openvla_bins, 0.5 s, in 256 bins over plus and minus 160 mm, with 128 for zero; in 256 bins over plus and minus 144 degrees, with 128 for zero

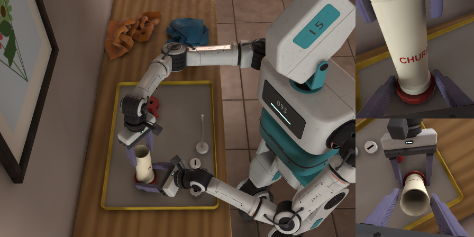R -124 126 1517, 4 64 77, -66 60 -46, 70. L -119 212 1622, -75 3 66, 45 -70 55, 84. Base. Camera 1410, -4 -63 -77

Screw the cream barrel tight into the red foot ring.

128 128 128 127 113 110 60 128 128 128 128 128 128 148 128 128 128
